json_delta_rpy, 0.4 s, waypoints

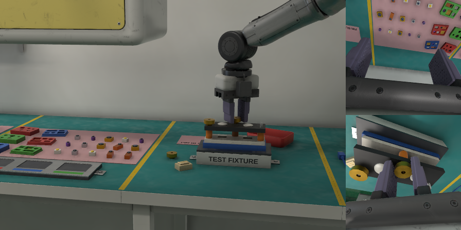R 476 -244 109, 0 0 -100, 49 -87 0, 26. L 448 106 295, 0 0 -100, 0 100 0, 94. Base. Camera -658 -294 369, 96 18 -22, 18 -98 0

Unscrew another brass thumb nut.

{"right": {"position": {"x": 0.6, "y": 0.0, "z": 0.0}, "rotation": {"roll": 0.0, "pitch": 0.0, "yaw": 6.0}, "grip": 0.39}, "left": {"position": {"x": 0.1, "y": 0.0, "z": 0.3}}}
